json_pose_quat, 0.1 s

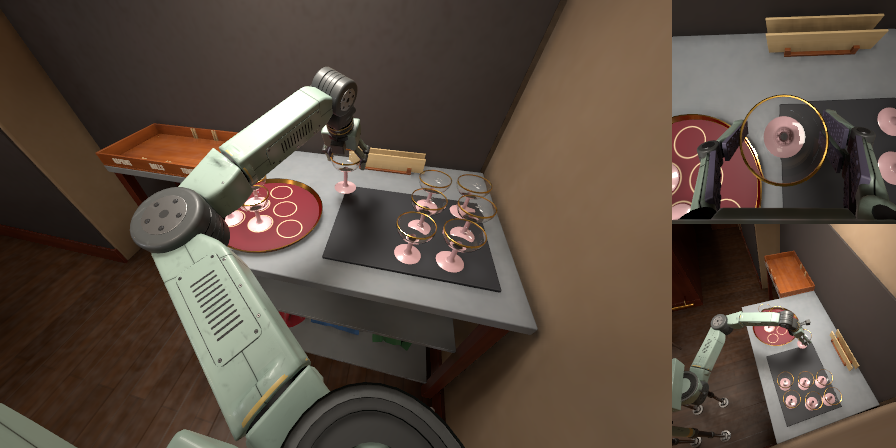R 850 211 154, 51 3 -86, 5 -100 0, 89. Camera 233 27 509, 68 24 -69, 33 -94 0
{"arm": {"position": [0.850, 0.211, 0.154], "rotation": [0.009, -0.963, -0.026, -0.266], "gripper": 0.089}}

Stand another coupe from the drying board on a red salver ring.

{"arm": {"position": [0.828, 0.247, 0.158], "rotation": [-0.011, -0.963, 0.045, -0.266], "gripper": 0.086}}
